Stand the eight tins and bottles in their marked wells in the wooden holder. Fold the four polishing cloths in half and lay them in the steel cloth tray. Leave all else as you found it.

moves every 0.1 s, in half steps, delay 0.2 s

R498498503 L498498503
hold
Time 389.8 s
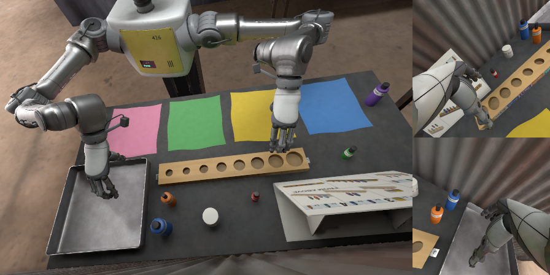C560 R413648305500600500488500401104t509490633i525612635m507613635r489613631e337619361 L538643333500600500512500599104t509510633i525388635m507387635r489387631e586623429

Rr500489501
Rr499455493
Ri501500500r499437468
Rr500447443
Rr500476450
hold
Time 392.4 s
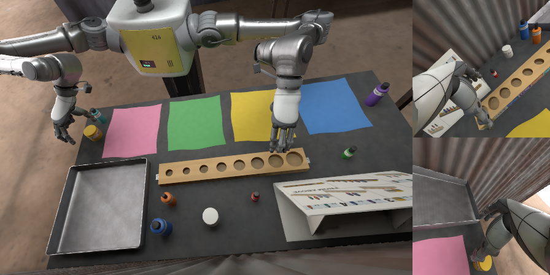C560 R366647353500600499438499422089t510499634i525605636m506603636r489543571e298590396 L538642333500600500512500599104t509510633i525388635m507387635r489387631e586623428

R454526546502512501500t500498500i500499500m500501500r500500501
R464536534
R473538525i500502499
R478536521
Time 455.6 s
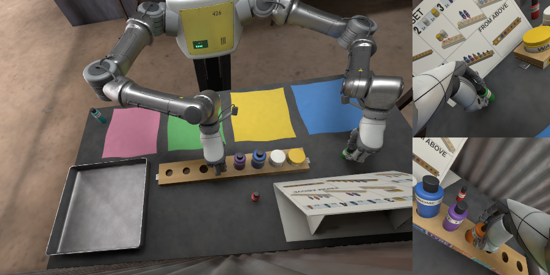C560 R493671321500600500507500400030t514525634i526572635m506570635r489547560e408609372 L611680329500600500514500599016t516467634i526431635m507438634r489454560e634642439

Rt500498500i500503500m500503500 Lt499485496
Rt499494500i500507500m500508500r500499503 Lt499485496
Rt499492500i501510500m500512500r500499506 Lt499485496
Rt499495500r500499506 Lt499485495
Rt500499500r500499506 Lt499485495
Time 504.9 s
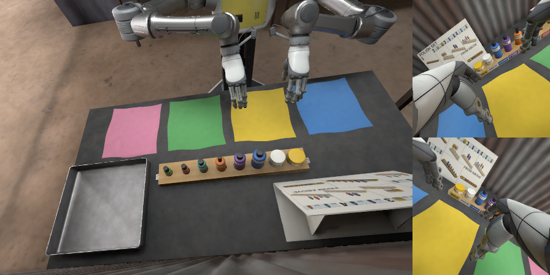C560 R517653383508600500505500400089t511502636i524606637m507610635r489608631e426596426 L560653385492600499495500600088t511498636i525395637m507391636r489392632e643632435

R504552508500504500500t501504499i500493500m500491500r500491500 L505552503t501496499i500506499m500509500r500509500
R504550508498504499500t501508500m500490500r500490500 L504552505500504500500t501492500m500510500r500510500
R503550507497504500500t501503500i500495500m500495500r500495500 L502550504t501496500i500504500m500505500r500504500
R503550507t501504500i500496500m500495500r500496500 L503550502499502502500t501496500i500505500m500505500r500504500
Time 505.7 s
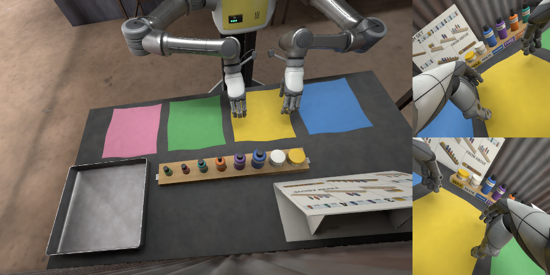C560 R518675385509600499500499400073t511507634i524596635m507595635r489596631e428608423 L561675385491600499499501600070t512491634i524405636m507404636r489404632e647647441

R499534502t500507500i500495500m500497500 L500536503
R500530503t499493500i500503500m500501500 L499528502
R500520503 L499520502
R500514503 L500514503
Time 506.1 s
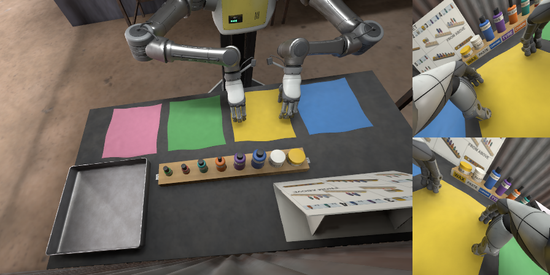C560 R518684385509600499501499400062t513514634i524591636m507592635r489594631e429613422 L561684385491600499499501600070t512492634i524406636m507406635r489405632e647651443

R499510502 L500508503
R499508502 L499506502498502499500
R499504502 L499504502
R499504502 L502504501500500500500
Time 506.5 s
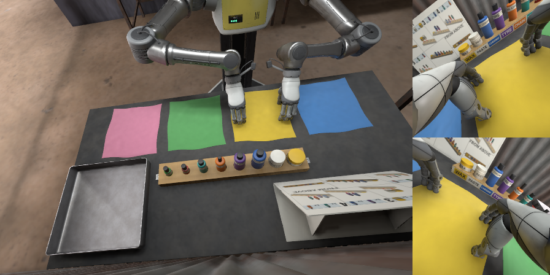C560 R518687385509600499500499400069t512509634i524594636m507593635r489594631e429616422 L561687385491600498499501600070t512492634i524406636m507406635r489405632e647654444

Lt500497500m500501500r500502500
Rt500499500m500501501 Lt500492500i500503500m500503500r500505500
Lt500491500
Lt500491500i500503500r500504500
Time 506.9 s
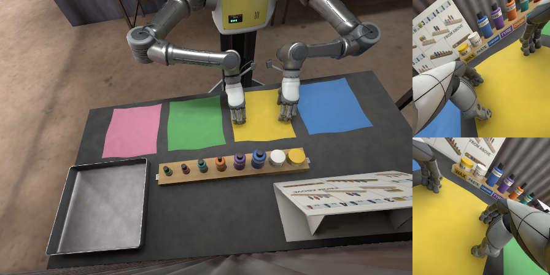C560 R518687385509600499500499400069t512509634i524594636m507593635r489594631e429616421 L561687385491600498499502600070t512492634i524406636m507406635r489406632e647654444

Rt500502500i500499500m500499501r499498500 Lt500491500i500502500m500504500
Rt500504500m500499500r499496500 Lt501484499i500506500m500506500r500502500
Rt501511500i500495500m500497500r500494500 Lt501483498i500507499m500507499r500502500
Rt501518499i500491500m500495500 Lt501486498r500503500
Rt501519499i500491500m500494500 Lt500493499i500504499m499508499r500506500
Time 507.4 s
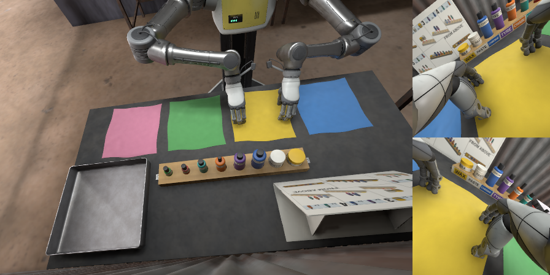C560 R518687385509600498500498400068t512509634i524593636m507593635r488592631e429616421 L561687385491600498499501600063t512488634i524411636m507408636r489411632e647654444

Rt501515499m500493500r500497500 Lt499499500i500502500m499508500r500507500
Rt500507499i500497499m499491499r500494500 Lt499501501i500501500r500506500
Rt499502500m499491500r500493500 Lt499502501r500504500
Rt499500500i500499500r500494500 L499502504m500504500
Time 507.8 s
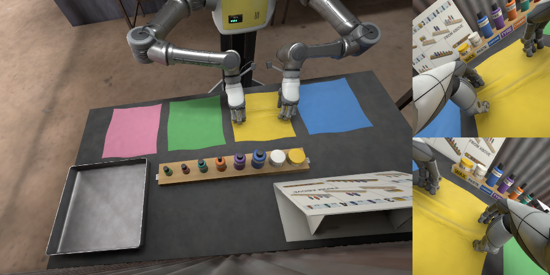C560 R518687385509600498500498400049t514523634i524584636m507592635r489588631e429616421 L561688385491600498499502600044t514476633i524417635m507414635r489417632e647654445

Rt499497500i500501500m500496500r500499500 Lt499504500i500498500m500501500r499499500
Rt498492500i500504500m500499500r500505500 Lt498508500i500496500m500497500r499494500
Rt498489500i501506500m500501500r500508500 Lt498511500i500494500m500495500r500490500
Rt498489501r500507500 Lt498511501m500494501
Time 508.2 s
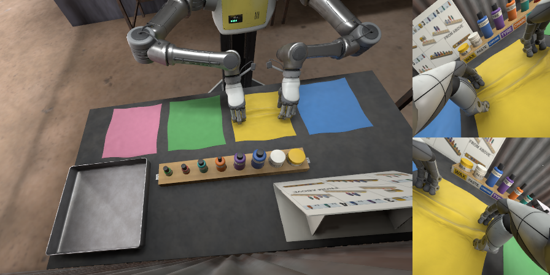C560 R518687384509600498501498400045t514524633i524582635m506588635r489581632e429616421 L561688385491600498499502600042t514476633i524417635m506417635r489421632e647654445

Rt498490501 Lt498511501m500495501
Rt498491501 Lt498510501m500496501
Rt498490501 Lt498510500m500496500
Rt498489500
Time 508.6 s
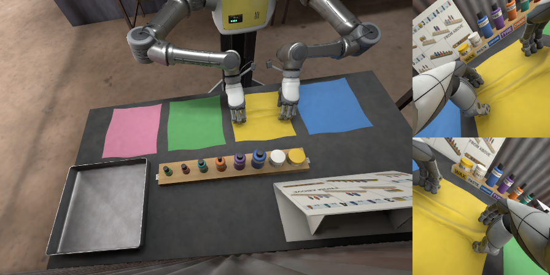C560 R518687385509600498500498400054t513518634i525588635m506588635r489589632e429616421 L561687385491600498499502600054t513483634i524412635m506413635r489411632e647654444

Rt498488500m500501501 Lt499509500m500497500
Rt499494500i500498500m500499500r500498500 Lt500502500i500502500m500501500r500502500
Rt500503500r500495500 Lt500498500r500504500
R499504504t501511499i499495500m500498500r500494500 Lt501489499i500506500m500503500r500505500
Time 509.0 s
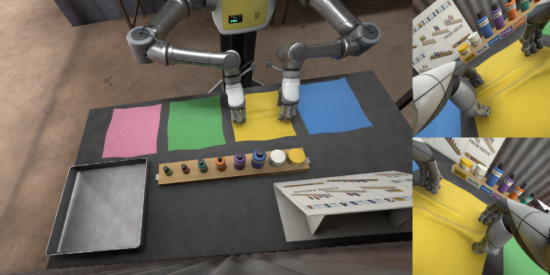C560 R518687385509600499500499400057t513515634i525588635m506588635r489589632e429616421 L561687385491600498499502600059t513486634i524411635m507410635r489411632e647654444

Rt501518498i499492500m500496500 Lt501481498i500509500m500506500
Rt502523496i499490499m500493499 Lt502474496i499513499m500508499r500503500
Rt502523495i499488498m500489499r500497500 Lt502475494i499514498m500511498r500504500
Rt500511498i500493499r500495500 Lt500489498i500509499m500511499r500507500
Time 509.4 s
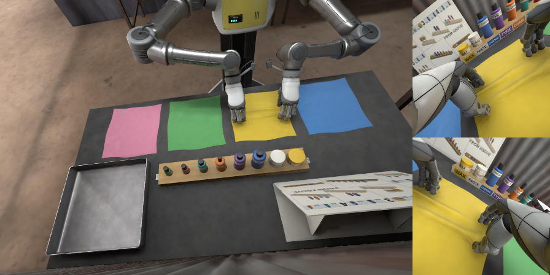C560 R518687385509600498501498400049t514522633i525583635m507589635r489584632e429616422 L561687385491600498499502600048t514478633i524417635m507411635r489416632e647654444

Rt498500501i500498500r500494500 Lt498500501i500503500r500508500
Rt498494502m500493500r500495500 Lt496521505i501491502m500502502r500500499
Rt497492502i500503501m500495500r500498500 Lt496521504i501489502m500499502r500496500
Rt497488502i501505501m500498500r500503500
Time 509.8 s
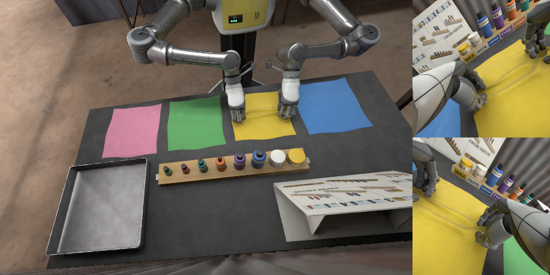C560 R518688385509600498501498400022t517540630i524573634m507583635r489579632e429616421 L561688385491600498499502600017t517459630i524430634m507420634r489423632e647654445

Rt497486502i501507501m500499500r500505500 Lt498509501m499498501
Lt499508501m499497501r500499500
Rt499491501m499498501
Rt499492501r500501500 Lt499508500m500497500
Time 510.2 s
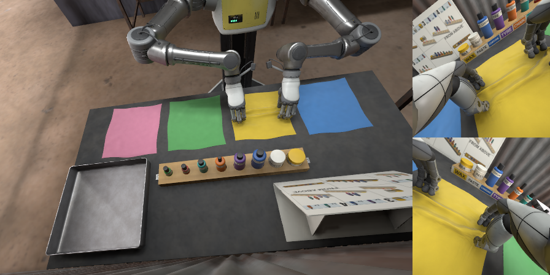C560 R518688385509600498500498400037t515528633i525578635m507583635r489579632e429616421 L561687385491600498499502600039t514475634i525419636m507420635r489419632e647654445

Rt499492501 Lt499508500
Rt500498501i500499500r500498500 Lt499503500i500501500m500499500r500502500
Ri499500500m500499500r500497500 Lt500495500i500504499m500502500r500506500
Rt500508499i499496500m500497500r500495500 Lt501489499i499507499m500504500r500507500
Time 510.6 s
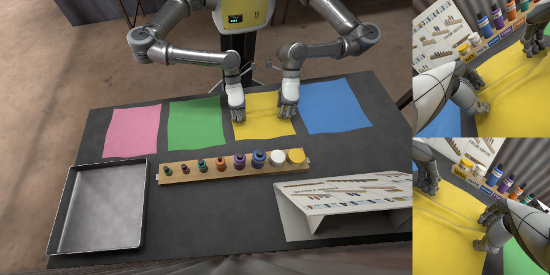C560 R518687385509600498501498400044t514522634i525581635m506583635r489582632e429616421 L561687385491600498499502600043t514478634i525419636m506419635r489418632e647654444

Rt501515497i499492499m500494499 Lt501482497i499509498m500506499
Rt502523494i500488498m500491498r500497500 Lt501480495i499509498m500507498
Rt502526491i499485496m500488497r500497500 Lt501485496i500508498m500509498r500503500
Rt500515495i500490498m500489498r500496500 Lt498513503i501495502m500502501r500498500
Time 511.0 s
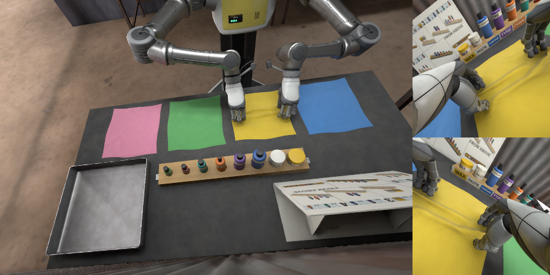C560 R518687385509600498501498400036t515528633i524577635m507583635r489577632e429616422 L561687385491600498499502600029t515469633i524426634m506420635r489425632e647654444

Rt499508498i500494499m500491499r500496500 Lt497515504i501495502r500500499
Rt498499502i500498500r500495500 Lt498511503i501495502m500498501r500501500
Rt498501501i500497500m500496500r500493500 Lt500494499i500503499m500501500r500505500
Rt498498502i500498500 Lt501483496i499509498m500504499
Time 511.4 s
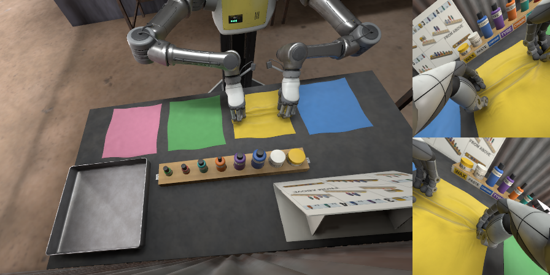C560 R518688385509600498501498400003t519549627i524564633m507571633r489574632e429616421 L561688385491600498499502600026t516468633i525427635m506425635r489425631e647654445

Rt498496503i500500501m500499501r500493499 Lt502475492i498514496m500507498
Rt498494503i500501501r500496499 Lt501481493
Rt498494502i500502501 Lt499494498i500504499m500505499r500502500
Rt498494502i500502501r500499499 Lt499494498i500506499m500505500r500503500
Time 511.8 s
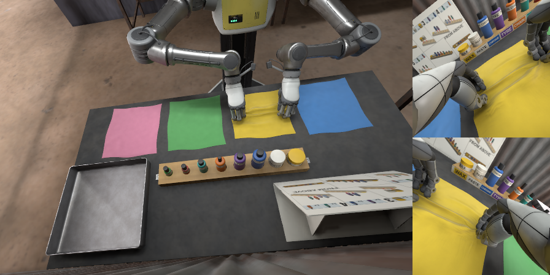C560 R518688385508600498501498400003t518547630i524563633m507568633r489571632e429616421 L561688385491600498499502600008t518454630i524435633m507426634r489430631e647654445

Rt499492502i501503501m500501501r500499500 Lt500490496i500508498m500505499
Ri501504501 Lt501484493i499512496m500508498r500503500
Rt500501500i500499500r500497500 Lt500485493
Rt500508498i499495499m500499500 Lt500488495i498510497m500505499r500502500
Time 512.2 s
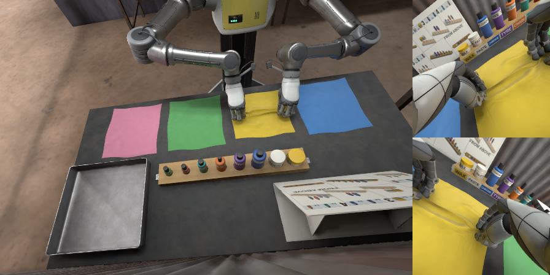C560 R518688385509600498501498400011t517540633i524566635m507568634r489567631e429616421 L561688385491600498499502600001t519451629i524437633m507431634r489433631e647654445

Rt501516494i499490497m500497499 Lt501485493i498513496m499505499r500503500
Rt503527488i498485494m500493498 Lt502478488i498517493m499507498
Rt503527486i498484493m499490497r500499500 Lt502476487i498519492m500507498
Rt502526486 Lt502475486r500502500
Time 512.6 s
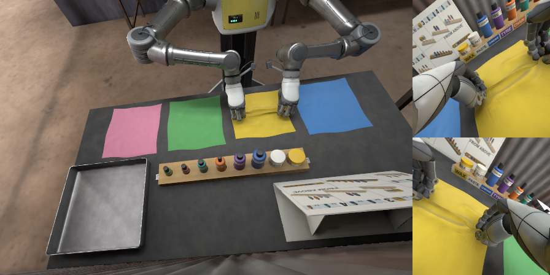C560 R518688385509600498500498400003t518546631i524562634m507568634r489565631e429616422 L561688385491600498499502600000t519451630i524437634m506435633r489435631e647654445

Rt502526486i498483493r500498500 Lt502475487i497520492m500506498
Rt503526486i498482493m500491497 Lt502475487r500502500
Rt503526485i498481492m500491497r500498500 Lt502475487m499507498
Rt503526486i497480492m500491497r500498500 Lt502475486i494521491m500508497r500502500
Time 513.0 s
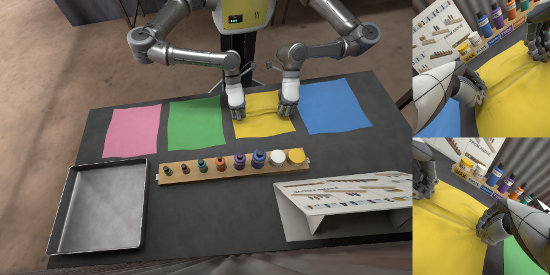C560 R518688385509600498501498400000t519549630i524563634m506566634r489564631e429616421 L561688385491600498499502600000t519449630i526437634m507437633r489437632e647654445

Rt502525486m500491497 Lt502475485m500508497r500502500
Rt502524487r499498500 Lt502475485
Rt502525486i495479491m500491497 Lt502475486i499524490
Rt502525486r500498500 Lt502475486
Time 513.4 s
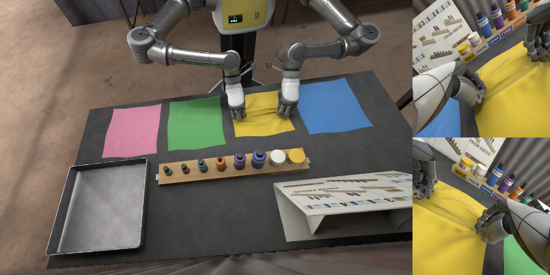C560 R518688385509600498501498400000t519553630i527563635m506564634r489561631e429616421 L561688385491600498499502600000t519447630i522436635m506439633r489440631e647654444

Rt502525485i494478490m499490496 Lt502475486
R500500503t502525486i492479491m499489496r500498500 L502500501t503475485m500505498r500501500
R500496503t502525486 L502496501t503475485
R500490503t502524485i493478490 L502490501t503475485
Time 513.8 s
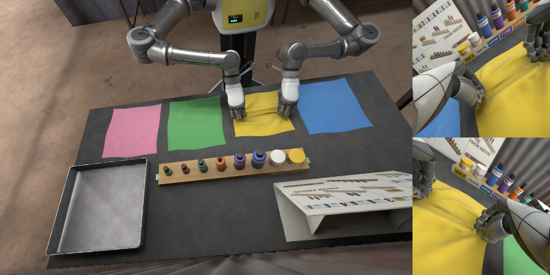C560 R518688385509600498501498400000t519554630i530561635m507564634r489559631e429616422 L561688385491600498499502600000t519447630i519435635m506441632r489441631e647654445

R499482502t502523486i498473488 L502482501t503475485
R499478502t502522486m500492496r500499500 L500476503t503475485
R503476502t502522487 L499474502t503475485
R502474504t502522487i493476489 L499476502t503475485
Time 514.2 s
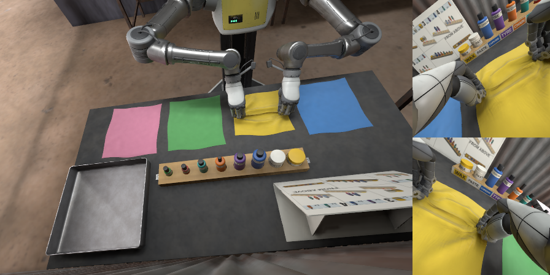C560 R518686385508600498500498400000t520557629i525565636m506560634r488558631e429615422 L561686385491600498499502600000t519447630i518435635m505441632r489442631e647653444

R500476503t502522487m500491496 L500478503t503475485
R499480502t502522486r500499500 L500480503t503475485
R499486502t501520488i491483492 L499484502t503475485
Rt501517489m500496498r500498500 Lt503475485
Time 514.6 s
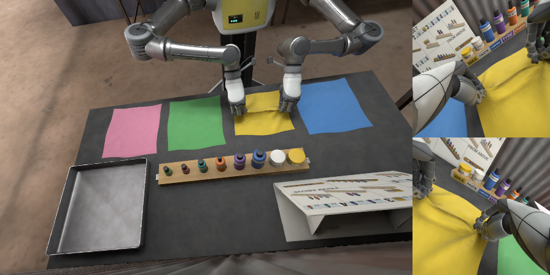C560 R518681385509600498501498400000t521560628i530557634m506559634r488557631e429612422 L561681385491600498499502600000t519447630i518435635m505441632r489442631e647651443

Rt501517490 L499496502t503475485
Rt501517489 Lt503475485
Rt501517489 Lt503475485
Rt501517489i490483492m500498500 Lt503475485
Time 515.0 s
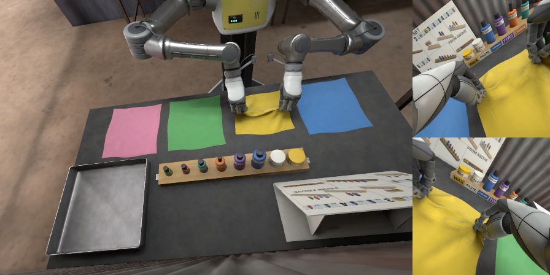C560 R518679385509600499500499400000t521563626i531556634m506552630r488555631e429611422 L561679385491600498499502600000t519447630i518435635m505441632r489442631e647650442

R500494503t501517489 L500496503t503475485
R500488503t501517489r500499500 L500490503t503475485
R499478502t501517489i490482492 L499478502t503475485
R499468502t501517489 L499468502t503475485
R500460503t501518488 L499462502t503475485
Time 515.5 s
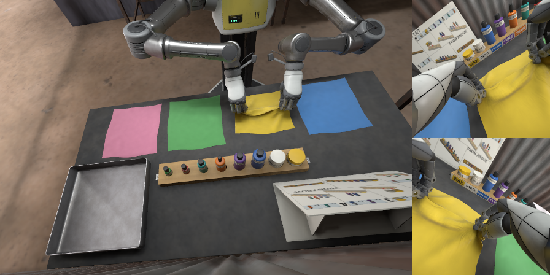C560 R518678385509600499500499400000t521564627i530556634m506551631r488554631e429611422 L561678385491600498499502600000t519447630i518435635m505441632r489442631e647649442

R502458501t501518488i490481491m500498499 L500458503t503475485e500470490
R502458501t501518488 L500456503t503475485
R499456502t501518488 L500456503t503475485
R498458503t501518488r500499500 L499456502t503475485
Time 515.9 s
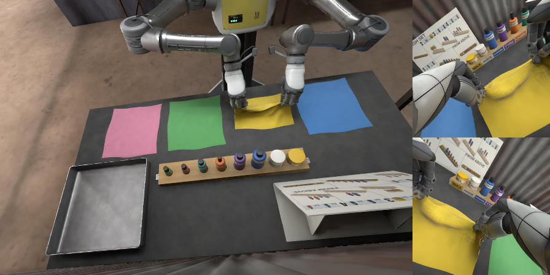C560 R518670385509600498500498400000t521564627i530557635m506550631r488554631e428606423 L561670385491600498499502600000t519447630i518435635m505441632r489442631e647644441

R499458502t501518488 L499456502t503475485
R502456501t501518488 L499458502t503475485
R500458503t501518488i491479489 L502458501t503475485
R500458503t501518488 L502456501t503475485
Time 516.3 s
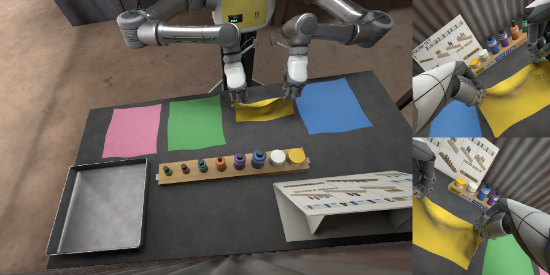C560 R518661385509600498500498400000t521564627i530558635m506550630r488553631e427601424 L561661385491600498499502600000t519447630i518435635m505441632r489442631e646639439

R499458502t501518488 L500456503t503475485
R500458500t501518488r500502500 L498458503t503475485
R500460503t501517489i491478490 L499460502t503475485
R500466503t501517488r500502500 L499466502t503475485
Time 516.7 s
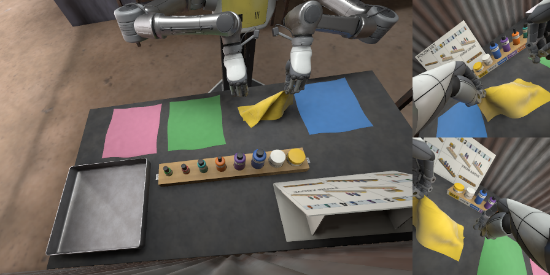C560 R518653385509600498500498400000t522565627i529558635m506550630r488553631e427597425 L561653385491600498499502600000t519447630i518435635m505441632r489442631e646633437

R499476502t500511493i492482492m500501500 L500476503t503475485
R499486502t501503497i494486495m500503502 L500486503t503475485
Rt499495501i495490498m500505503 L499494502t503475485
Rt498488504i496495500m501507504 Lt503475485
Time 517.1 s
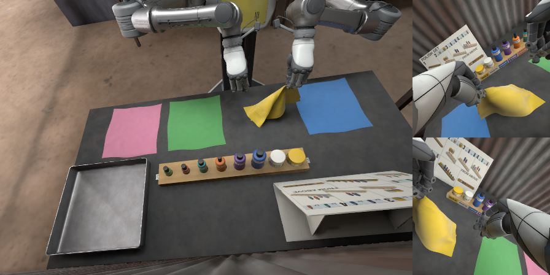C560 R518646385509600499500498400000t521564627i529559636m506550631r488555631e427593426 L561646385491600498499502600000t519447630i518435635m505441632r489442631e645629436

Rt497486504i497499500 Lt503475485
Rt498488502 Lt503475485
Ri498498499 L500498503t503475485
Rt499492501i499500499 Lt503475485
